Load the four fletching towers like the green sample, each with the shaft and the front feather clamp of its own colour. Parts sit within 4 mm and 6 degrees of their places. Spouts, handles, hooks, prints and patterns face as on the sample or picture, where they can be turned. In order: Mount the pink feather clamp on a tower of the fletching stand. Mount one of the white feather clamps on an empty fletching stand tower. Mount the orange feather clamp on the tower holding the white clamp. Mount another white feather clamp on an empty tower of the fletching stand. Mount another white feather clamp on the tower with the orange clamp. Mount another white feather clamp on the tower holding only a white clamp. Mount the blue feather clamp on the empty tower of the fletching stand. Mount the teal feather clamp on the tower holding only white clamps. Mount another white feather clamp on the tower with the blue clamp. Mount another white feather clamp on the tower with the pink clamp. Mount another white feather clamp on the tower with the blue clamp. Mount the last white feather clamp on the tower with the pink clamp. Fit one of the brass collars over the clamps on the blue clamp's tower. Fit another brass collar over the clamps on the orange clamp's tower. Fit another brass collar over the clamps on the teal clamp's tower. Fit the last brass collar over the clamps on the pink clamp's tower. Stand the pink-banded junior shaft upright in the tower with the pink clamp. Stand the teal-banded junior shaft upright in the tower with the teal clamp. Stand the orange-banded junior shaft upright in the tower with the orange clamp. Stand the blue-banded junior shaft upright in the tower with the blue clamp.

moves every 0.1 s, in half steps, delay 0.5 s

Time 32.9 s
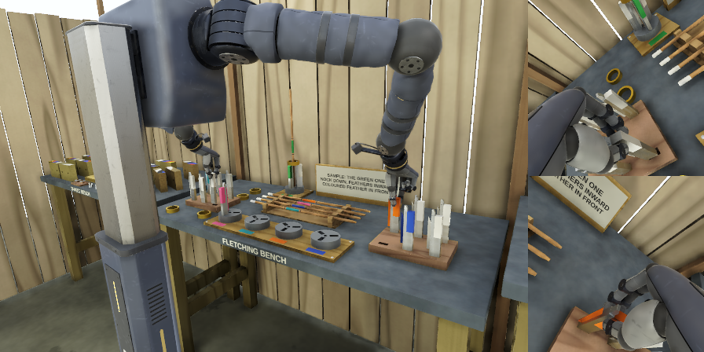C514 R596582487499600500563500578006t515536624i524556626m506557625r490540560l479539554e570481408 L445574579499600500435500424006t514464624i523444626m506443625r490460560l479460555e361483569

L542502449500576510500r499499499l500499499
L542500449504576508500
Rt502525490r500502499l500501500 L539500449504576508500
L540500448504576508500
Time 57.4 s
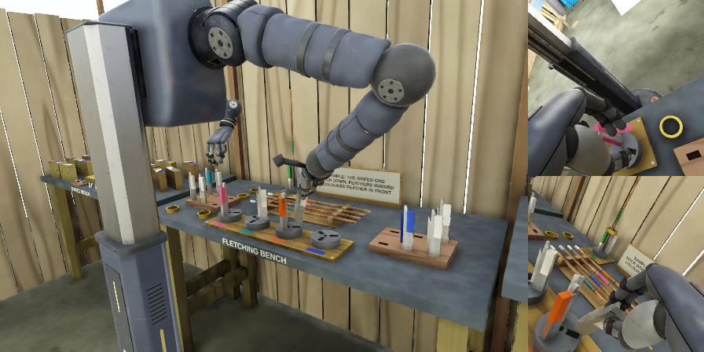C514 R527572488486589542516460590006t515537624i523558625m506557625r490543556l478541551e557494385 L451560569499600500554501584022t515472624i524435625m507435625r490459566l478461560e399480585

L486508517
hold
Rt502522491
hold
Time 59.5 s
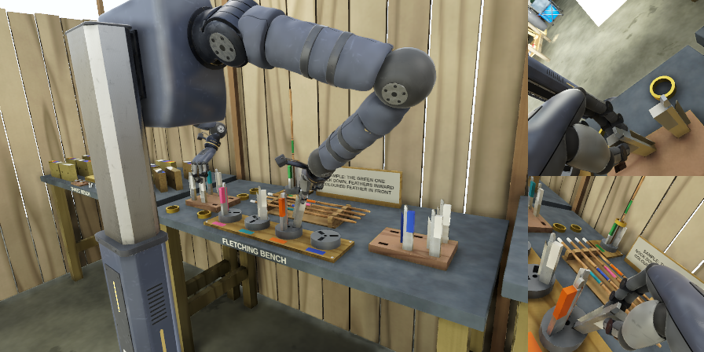C514 R528576491482593533515469594006t515536624i523557625m506557625r490543556l478541551e561494392 L431581590500600500563500578009t515466625i524441625m507441625r490459566l478461560e394486583

R476512517488500482500 Lr500500497l500500498
R481514513492500484500 Ll500500498
R488514506 Lr500500497l500500498
R494514501498500496500
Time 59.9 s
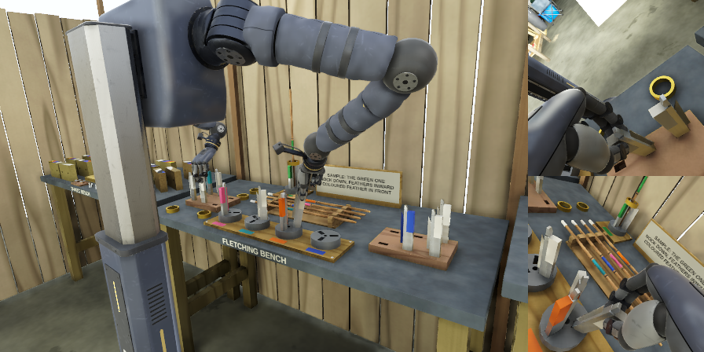C514 R527576497486598514514488598006t515536624i523557625m506557625r490543556l478541551e569489409 L431581590500600500563500578007t515464624i523442625m506442625r490459564l479460558e394486583

R498510499 Lr500499497l500499498
R500504500
hold
Lr500499498l500499498
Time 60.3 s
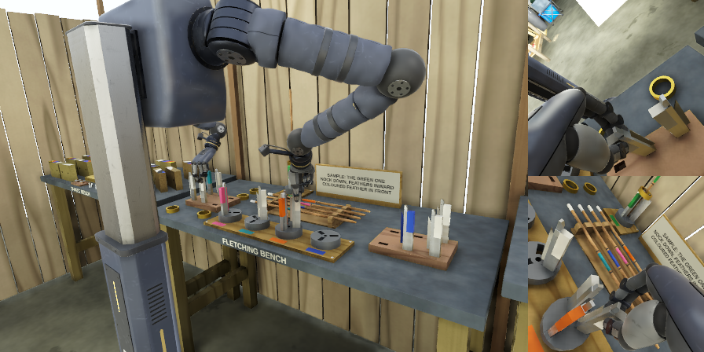C514 R523578500499600504513496599006t515536624i523557625m506557625r490543556l478541551e570493422 L431581590500600500563500578006t515463624i524442625m507443625r490459561l479460555e394486583

Rt501518493i499490497m499491496
R500502500t500507498i500496499m500496499 L500494500
Rt500499500i500501500m500501500 L500486500
Rt500498500i499502500m500502500 L500472500
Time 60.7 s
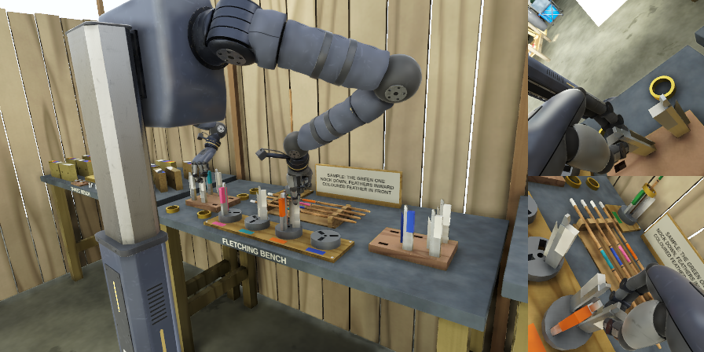C514 R522580500500600503512497599006t515536624i523557625m506557625r490543556l478541551e569494423 L431581590500600500563500578006t515463624i524442625m508443625r490459558l478459553e394486583

R500500500t500497500i499503500m500503500 L501458498502500501500
R500488500t500496500i500504500m500504500 L506450492510500503500
R501474498t500495500i501506500m500506500r500500503l501498502 L514450483519498504500
R504450495504496501500i501504500r500500504l500498505 L528464468538492505500
R509430491508490499500r500499503l500499504 L537480455554486504500e506480505
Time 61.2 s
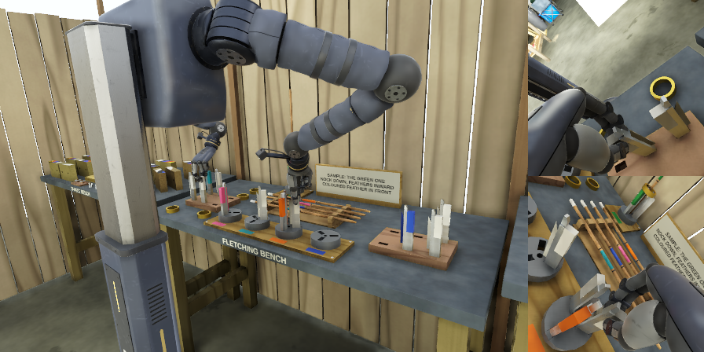C514 R522580500500600503512497599008t515535624i523558625m506558625r490543556l478541551e569494423 L431580590500600500563500578006t515464624i524442625m508443625r490458556l478458551e393486583

R526424482517478493500r500498506l500499503 L546492447562478496500
R542430469526464484500 L548500444565470485500
R559452459529452477500r500500503l500500502 L548504444560460474500
R570476452529442469500r500500502l501500502 L547504445551454463500
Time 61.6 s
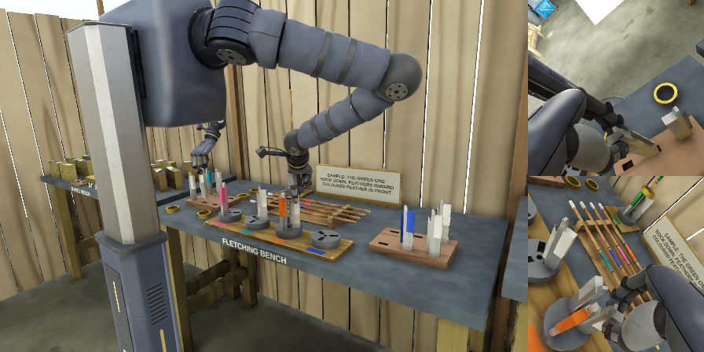C514 R522578500500600503512497599016t515531624i523563625m506562625r490543557l478541551e570493423 L433571589499600508563495578006t515463624i524442625m508443625r490458556l478458551e389481583

R577500447523436465500 L545504451542450456500
R575512448515436462500l501500502 L544504456532446452500
R573514454509434460500r500499501 L544504460520444448500
R570514457506434460500l500500502e488484479 L541502460513444445500
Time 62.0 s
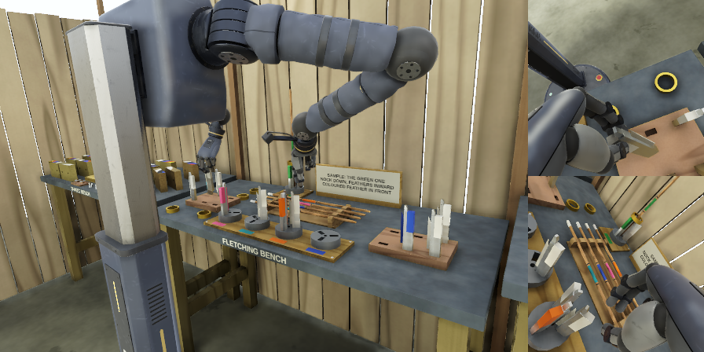C514 R528563497505599515496485599021t515529624i523565625m506565625r490541563l478539556e570483408 L442568580497587548550460576006t515463624i524442625m508443625r490458556l478458551e391479584

R568514458501432461500e491500486 L540500462507444443500
R564516455495432462500 L540500462499446443500
R565512461493432465500 L539500464492446443500
R565510465488430469500 L539498466487446443500
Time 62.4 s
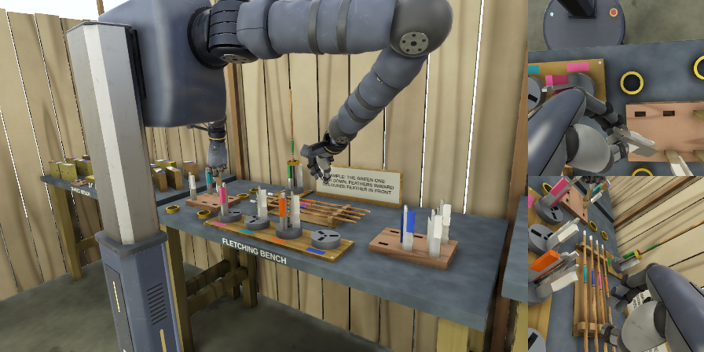C514 R543560487517591537449476583021t515529624i523565625m506565625r490541565l479539558e564474389 L451568570498568573506427568006t515463624i524442625m508443625r490458556l478458551e394485583

R563510467481430472500 L538498468479448443500
R564508470479430475500 L538498468475450442500
R564508470474430478500 L536498467469454443500
R563508471468430482500 L537498465465456445500
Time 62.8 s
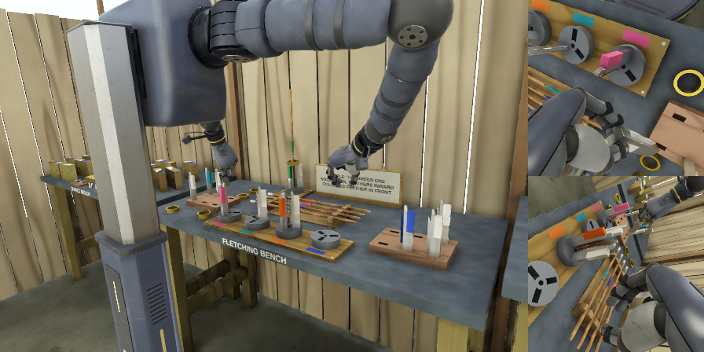C514 R558563478522585548412496547021t515529624i523565625m506565625r490540566l479539560e562472385 L460568562495566575451433556006t515463624i524442625m508443625r490458556l478458551e391492580

R563508474461432486500 L536498467460458446500e470530473
R562508476455436490500 L533500465455462446500e469528471
R560506479452444495500 L521500464450466449500
R553506481452452498500 L505500459444468455500
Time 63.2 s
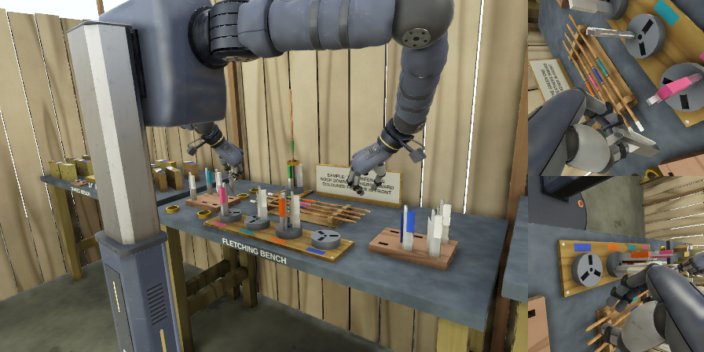C514 R572565470514586548402518497021t515529624i523565625m506565625r490540566l479539560e566472392 L469568554498578562412469536006t515463624i524442625m508443625r490458556l478458551e385500576

R537506487463466500500 L488502455442472461500
R523504492476480500500 L478506455443476466500
R510502497487490498500 L480516459454482474500
L486524468467488484500
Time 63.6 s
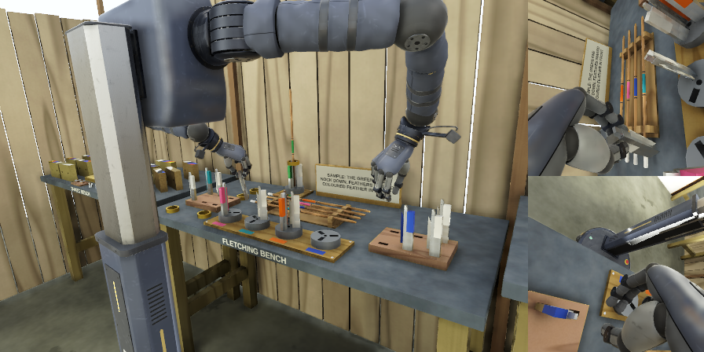C514 R585568462504596529418519446021t515529624i523565625m506565625r490540566l479539560e572471409 L477568545516591539401513509006t515463624i524442625m508443625r490458556l478458551e379507570

L496524478481494492500
R500500503500500500500 L501518488e503510492
L502510497
hold
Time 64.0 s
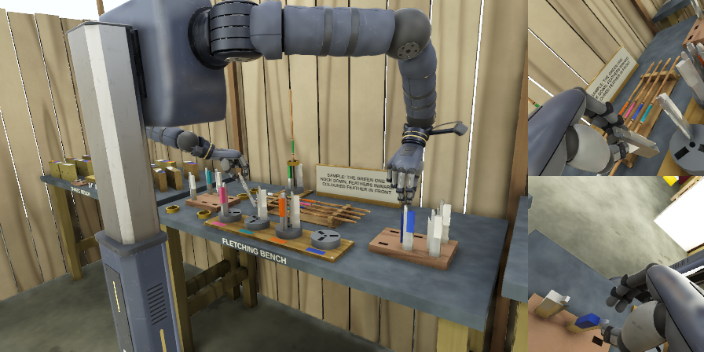C514 R594569458499600503435502424021t515529624i523565625m506565625r490540566l479539560e574474426 L477569535538592506410538477006t515463624i524442625m508443625r490458556l478458551e368510561

R500500500
hold
R500502500 L498500499
R500512500 L497504500502500497500
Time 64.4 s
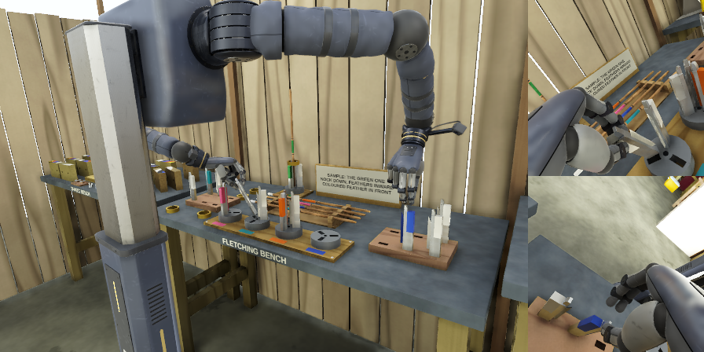C514 R594569457500600500437500422021t515529624i523565625m506565625r490540566l479539560e574474428 L475573529545589494415540466006t515463624i524442625m508443625r490458556l478458551e365513556

R500526500 L493510503502502494500
R500544500 L493510503
R500556500t500502500i500497500m500497500 L494508501
R500548500t500504500i500496500m500495500 L496504502499500502500
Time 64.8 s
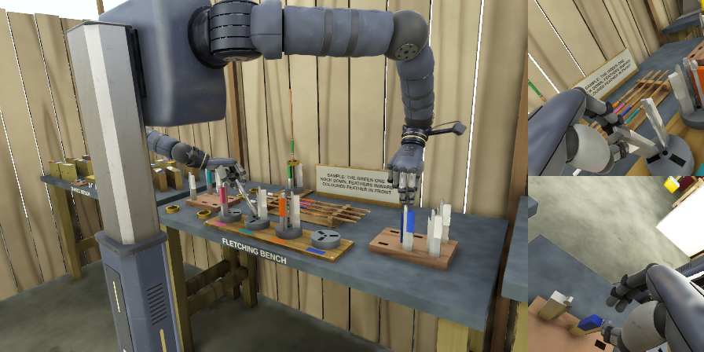C514 R594569457500600500437500422021t515529624i523565625m506565625r490540566l479539560e574474428 L476574529545589494415540466006t515463624i524442625m508443625r490458556l478458551e365513557

R500530500i500496500 L499502504497500508500
R500512500t500503500i500495500m500495500 L509496511493500517500
Rt500503500i500495500m500495500 L520492517490498525500
Ri500495500m500495500 L530492517489498532500
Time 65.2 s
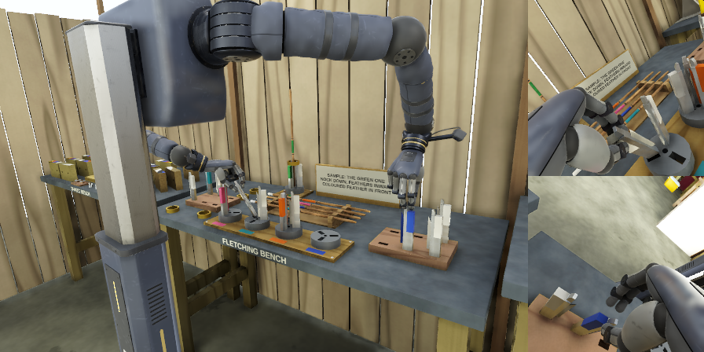C514 R594574457500600500437500423021t515529624i523565625m506565625r490540566l479539560e573477430 L475575530547588494416543467006t515463624i524442625m508443625r490458556l478458551e363513555

Rt500503500i500495500m500495500 L538494513490500535500
Rt500503499i500498499m500498499 L538496503497502532500
Rt501513496i499495498m500495497r500500498l500500498 L533500492506500529500
Rt503523492i498491496m499491495r500500497l501500497 L530504482512500524500
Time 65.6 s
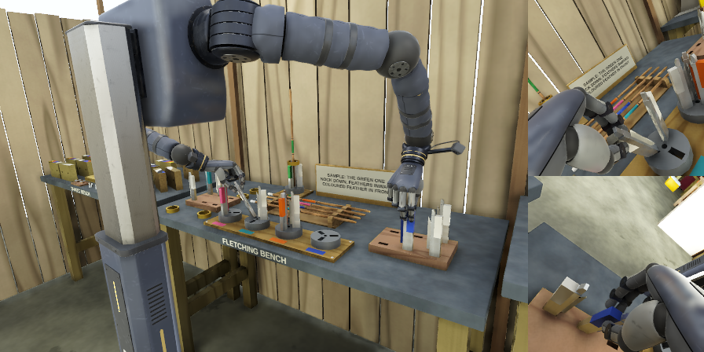C514 R594582457500600500437500423013t515533624i523560625m506560625r490540566l479539560e572482433 L475576531542590492414537466006t515463624i524442625m508443625r490458556l478458551e365512558

Rt503525490i498489495m499489494 L526506477515502521500e572532503
Rt503524490i498488495m499488494r500500497l501501497 L521512478516502516500e563528498
Ri498487495r500500497 L516514484513500512500
Rl500500498 L509514491508500506500
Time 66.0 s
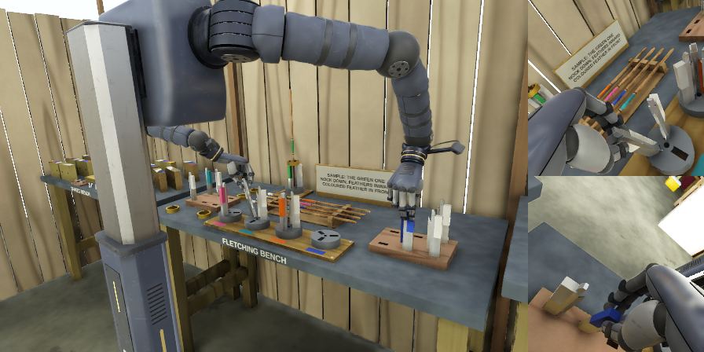C514 R594581458500600500437500423008t515532625i524556626m506556626r490540566l479539560e572482433 L481575533520597487408515464006t515463624i524443625m508443625r490458556l478458551e379511567

Rr500500497l500500498 L502514497
L498510499
Rr500501497l500501498
hold
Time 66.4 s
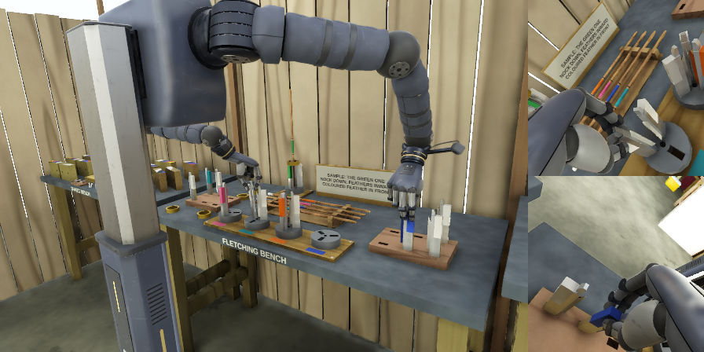C514 R594582457500600500437500422006t515535624i524556625m506556625r490540563l479539556e572482433 L486577530505600497406504466006t515463624i524443625m508443625r490458556l478458551e394517568

L500500500
Rr500501498l500501498 Lt502482493i498509497m498510495r500499500
R500494500 L500502500t501493498i499503499m499504498
R500488500 Lt500501500i500499500m500499500r500501500
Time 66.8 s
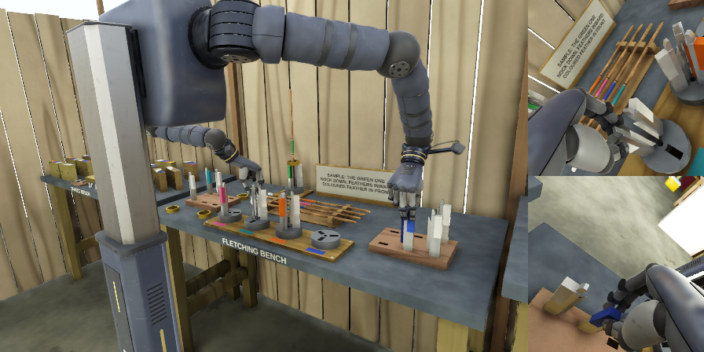C514 R594581457500600500437500423006t515535624i525556625m506556625r490540559l479540554e572482433 L487580529502600501406503466006t515463624i524443625m508443625r490458556l478458551e397520566

R500476500r499502499 Lt500502500i500498500m501498500r500501500
R500464500 L498500499t500503500i500497500m501497500
R494454501499506502500 L498490499t500504500i500496500m501496500
R484450501499514504500 L499476502t500506500i500495500m500494500r500502502l500501501
R468458504499528509500 L497458508500498500500m499496500r500501506l501502505
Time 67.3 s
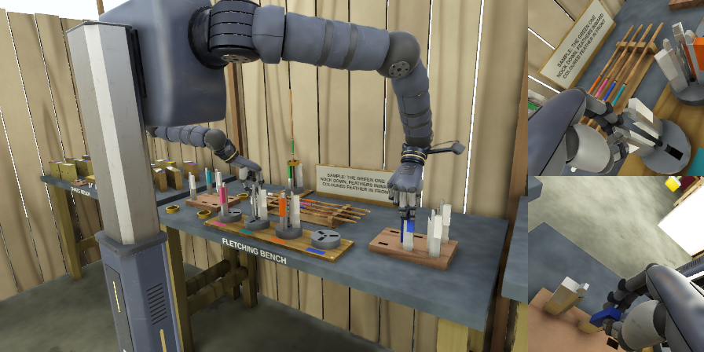C514 R594581458500600500437500422006t515535624i525556625m506556625r490541557l478541551e573482433 L487580529503600501406503466006t515464624i524442625m507442625r490457556l478458551e397520566

R450472504498544513500 L491446516500496500500l500501504
R435486505497558518500 L477450538500494500500i500499500m499499500r500500504l501502504
R427496506498568520500 L463464562502490501500r500500502l501502503
R422500505501572523500 L449480584502486501500r500500502l501501503e433438521
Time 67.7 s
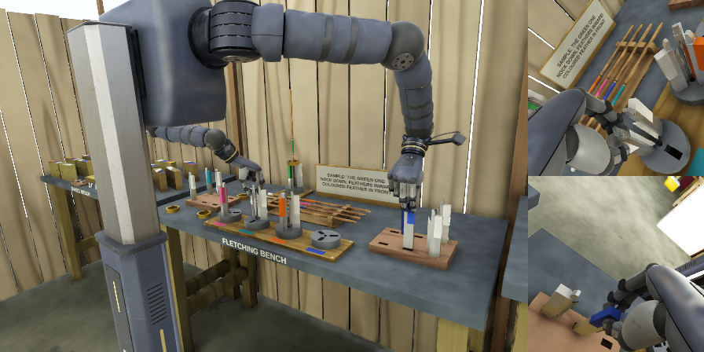C514 R594574458500600500436500423006t515535624i525556625m506556625r490543556l478541551e573478430 L487579528503600501406503466013t515467624i524439625m508439625r490458556l478458551e397520566

R420502504504572522500 L439494599499482502500r500500502e422430515
R419502503508572520500 L436502606499482502500r500500502e419428506
R419502503510572520500 L436504606500482500500r500500502l500500501e425432498
R418502500514572518500 L436502606500482500500l500500501
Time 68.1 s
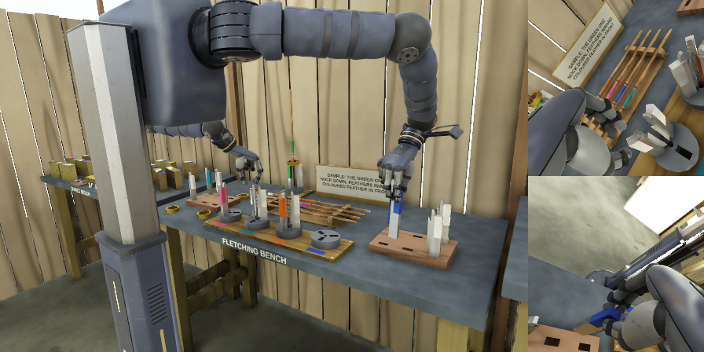C514 R584568459491600500416492446006t515535624i525556625m506556625r490543556l478541551e573476423 L485569532503600501407503464021t515472624i524435625m507435625r490459562l478460555e394515569

R418502500516572516500 L436502606500482500500
R424504502517568514500 L436502609500482500500
R430510504516560512500 L436502609499482502500
R451518507514546508500 L436502609499480502500
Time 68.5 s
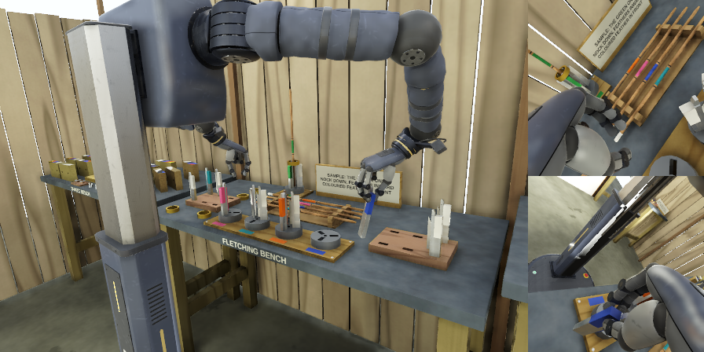C514 R567568460478597510402479494006t515535624i525556625m507556625r490543556l478541551e571477409 L473567552501600501412502453022t515472624i524435625m507435625r490460564l479461558e378501572

R471526506509532504500 L437504608500480500500
R489524505503516502500 L437504608502482501500
R499518504 L437502608502482501500
R502510504 L440502600500482500500
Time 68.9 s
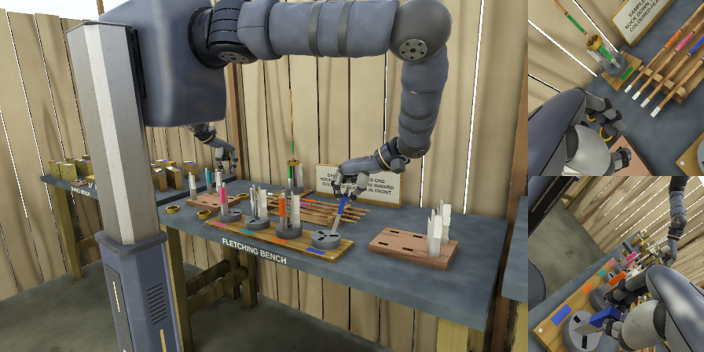C514 R550568462477592531415466539006t515535624i525556625m507556625r490543556l478541551e564477389 L460568575501600501419502442022t515472624i524435625m507435625r490460566l479461559e365488570

L446502589500484500500
Rt504524490i496487494 L460500565500490500500
L475500541500494500500
L489500519
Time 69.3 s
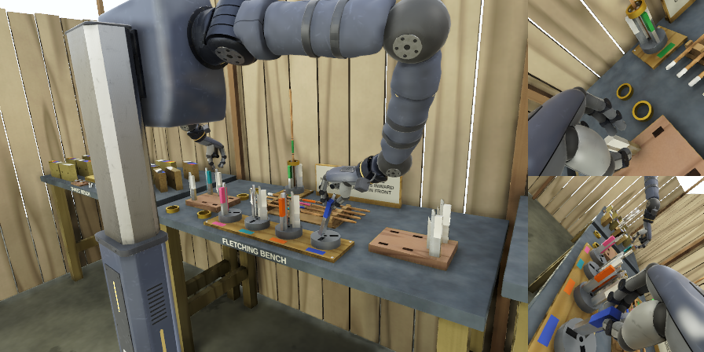C514 R543572463483589542428459556006t515535624i525556625m507556625r490543556l478541551e561478384 L446568598501600500428501431022t515472624i524435625m507435625r490460566l479461559e359481568

L498500506502498501500
hold
hold
R497506498503498500500 L500514500
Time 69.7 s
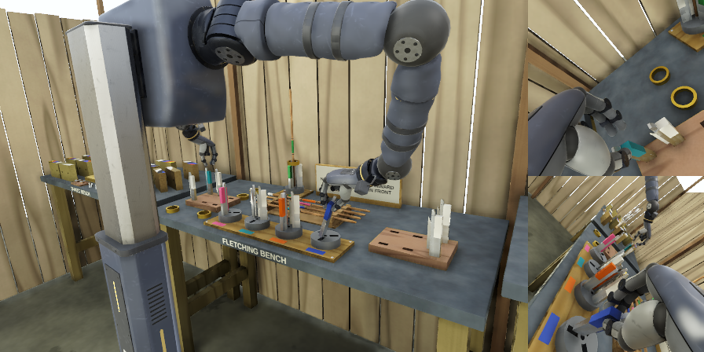C514 R543574464483589542428459556006t515535624i524556625m506556625r490543556l478541551e561479385 L435569617501600500436501424022t515472624i524435625m507435625r490460566l479461559e358478568

R496510495507496500500 L500530500499500502500
R498510496504496501500 L501548498
R502508497 L501556498t500497500i500504500m500503500e520524510
R500504497497500498500 L498546499t500496500i500505500m500504500
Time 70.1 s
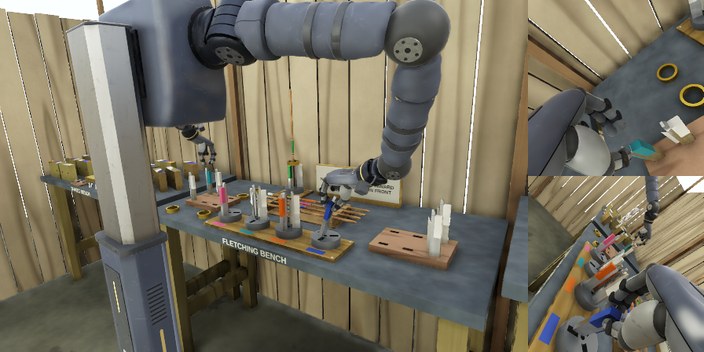C514 R543574464483589542428459556006t516535624i523556625m506556625r490543556l478541551e561479385 L434569620500600501437501422022t515472624i524435625m507435625r490460566l479461559e358478568

R495502496495500494500 L499526502i500505500m500504500
R484498501489500485500 L498514499t500497500i500505500m500504500
R475494507482500477500t502524491 Lt500497500i500505500m500504500
R471494516477498474500 Lt500497500i500505500m500504500
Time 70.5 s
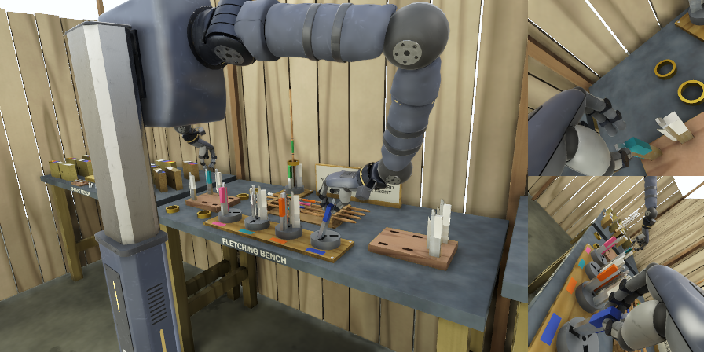C514 R543575463482588544427458554006t516535624i523556625m506556625r490543556l478541551e562480386 L434574619500600500437500422022t515472624i524435625m507435625r490460566l479461559e360482569

R471494526473498476500 Lt500497500i500506500m500505500
R478496534473500483500 Lt500501500i500501499m500505500
R489500536474502491500 Lt500496499i499503499m499501499
R500504534474502501500e528498560 Lt501485495i498506497m499504497r500500498l500499499
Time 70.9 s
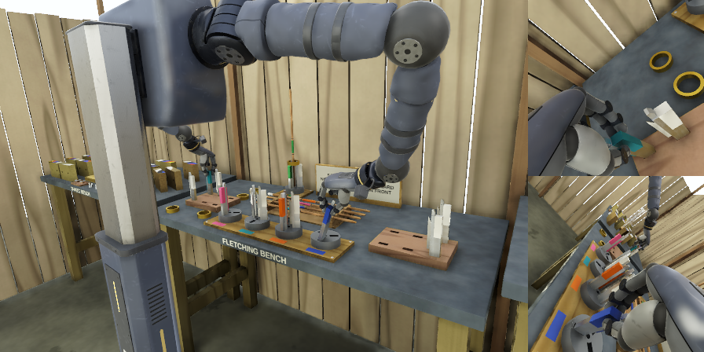C514 R542576463486591540425464555006t516535624i523556625m506556625r490543556l478541551e561479385 L434582619499600500437500422013t515468624i524440625m507439625r490460566l479461559e362485570

R507508532475502504500e522510555 Lt502475491i497511496m499507495r500500497l501500497
R507512527478502506500e517514549 Lt503474490i497513495m499510495
R506514522485500507500e512514541 Lr500500497l501500497
R502514511492500504500e506514526 Lm499511495r500500497
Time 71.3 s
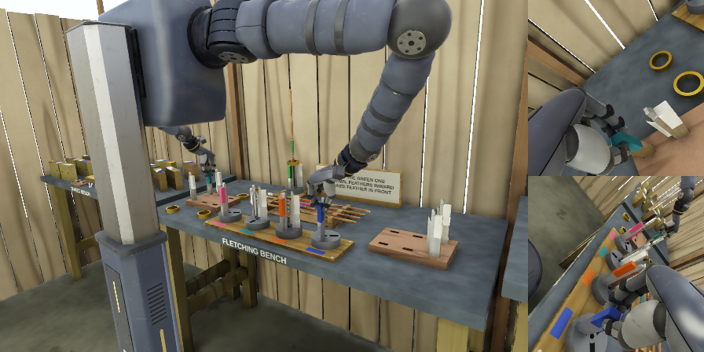C514 R537575467502597523420488559006t515535624i523556625m506556625r490543556l478541551e564476389 L434581619500600500437500422009t515468625i524445626m507443626r490460566l479461559e362485570

R500516503e502512511 Lt503477490m500511495l500500498
Re500504503 Lr499500497l500500498
hold
Lr500499497l500499498
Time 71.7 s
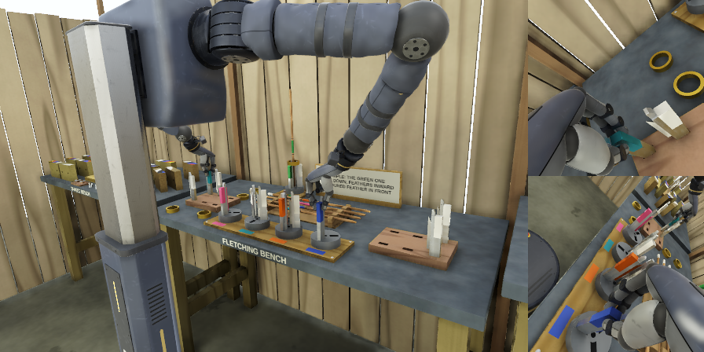C514 R537577474500600506421497561006t515535624i523556625m506556625r490543556l478541551e569477401 L434582619500600500437500422006t515465624i523444625m506443624r491460563l479461557e362485570

hold
R500502500t502519493i499490496m499492496 L500498500
Rt500506498i500497499m500497499 L500492500t503477491r499499499l500499499
R500504500t500499500i500501500m500501500 L500484500
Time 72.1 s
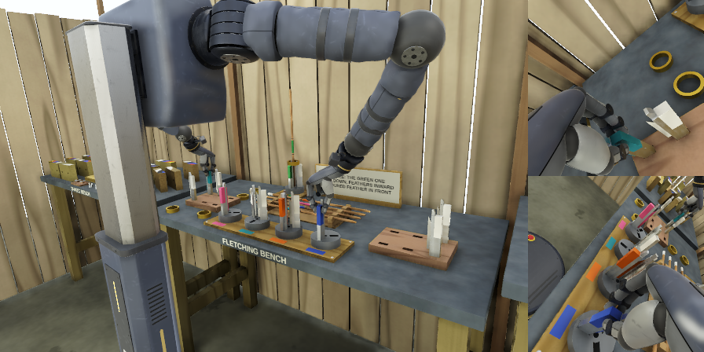C514 R538580475499600502421498561006t515535624i523556625m506556625r490543556l478541551e570479405 L434582619500600500437500422006t515465624i524445626m506443625r490460560l479461554e362485570

Rt500498500i499502500m500502500 L500470500
R501500498t500497500i499503500m500503500 L500458497r500499499l500499499
R500488500t500496500i500504500m500504500 L493450483499506502500
R500474500t500494500i500506500m500507500r500498504l500500503 L486448465499514504500
R505456504500496500500t500496500i501505500r500499504l500499503 L484456437498526506500
